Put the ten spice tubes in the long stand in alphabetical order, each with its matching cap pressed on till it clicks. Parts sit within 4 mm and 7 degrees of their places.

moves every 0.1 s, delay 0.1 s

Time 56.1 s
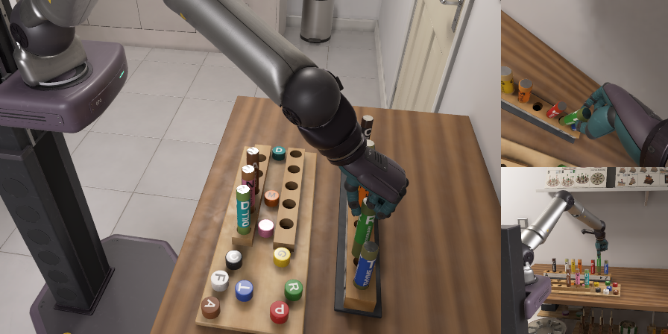C541 R549627370499600501598501481011t515527624i515561626m506545563r490543556l478542551e456534418

R500500500
hold
hold
hold
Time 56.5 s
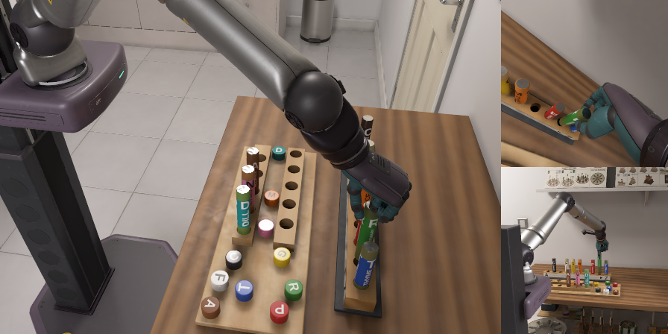C541 R550627370500600500598500481011t515527624i515561626m506545563r490543556l478542551e457536417

R499504500
R500510500
R500517500
R500521500
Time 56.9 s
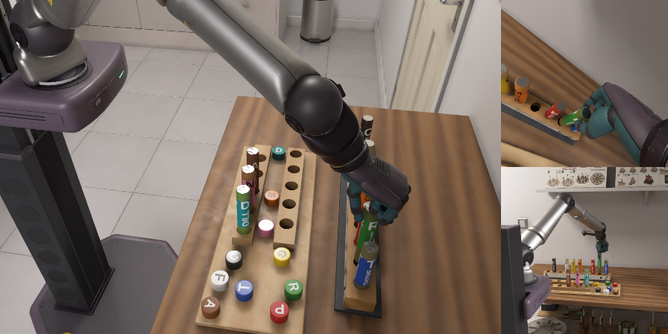C541 R550629370500600500598500481011t515527624i515561626m506545563r490543556l478542551e458537417

R499524500
R499525500
R499518501
R499510501
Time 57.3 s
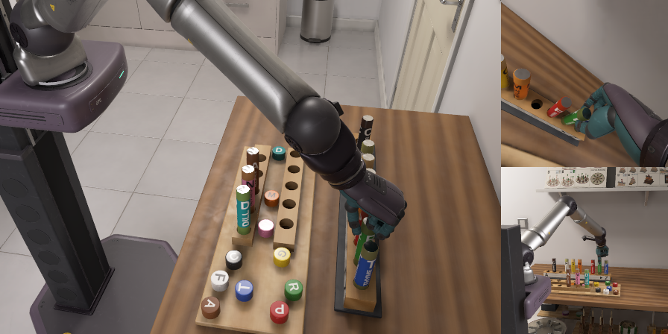C541 R550637369500600500598500481011t515527624i515561626m506545563r490543556l478542551e459540415

hold
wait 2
R499499501t501508498i501492498
R499497501t500503499i500497499
R499496501t500499500i500501500
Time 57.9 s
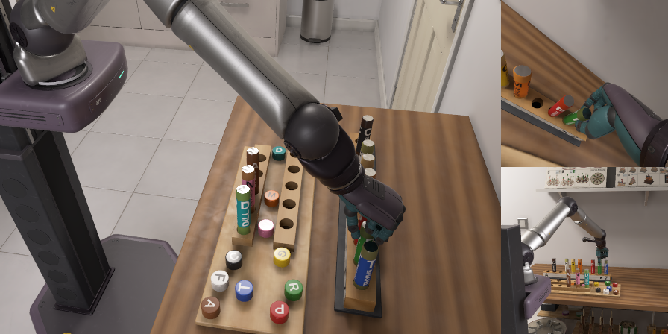C541 R550639369500600500598500481011t515527624i515561626m506545563r490543556l478542551e460542414

R499492500t500497500i500503500
R499481500t500495500i500505500
R498469502t500487500i500516499m500498503r500498504l500498504
R490464509t500492500i500513499m500497505r500499503l500499503
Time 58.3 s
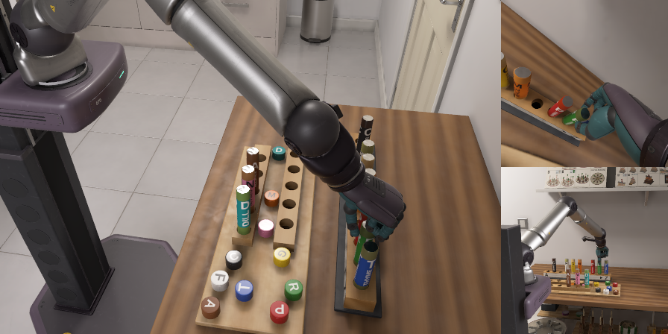C541 R550637369500600500598500481016t515524624i515565626m506545563r490543556l478542551e459540415

R480467518t500496500i500508500m500499509r500498507l501498506
R467472528500499500500t500501500m500500506r500499504
R458477537m500501505r500500504l500500503
R452481543m500501503r500500502l500500502
